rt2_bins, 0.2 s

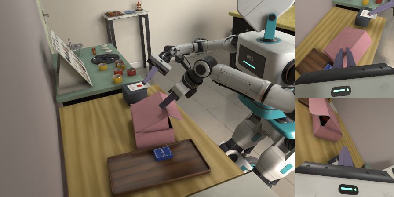R 607 -193 123, 72 61 -34, 66 -43 62, 0. L 583 116 159, 45 -49 -75, -73 -68 0, 14. Base. Camera 777 951 673, -13 -86 -49, -98 20 -8

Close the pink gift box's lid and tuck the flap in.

0 138 140 128 142 147 114 255 135 127 141 128 128 128 228 128 128 128
